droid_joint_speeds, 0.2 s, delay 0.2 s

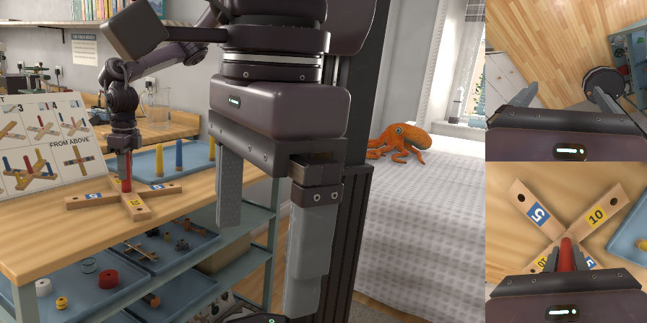R joints 23 51 -48 92 -72 -36 140, 393 -282 77, 0 0 -100, -51 -86 0, 26. L joints -13 107 -11 100 -63 12 103, 376 520 284, 0 1 -100, 0 -100 -1, 110. Torso joints 859. Base. Camera 487 731 419, -39 -87 -29, -92 39 6

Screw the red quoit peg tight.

[0.01, -0.02, 0.00, -0.02, -0.01, 0.00, 0.00, 0.51, -0.02, 0.00, 0.01, 0.00, 0.00, 0.00, 0.00, 0.00, 0.000, 0.000, 0.000, 0.00]
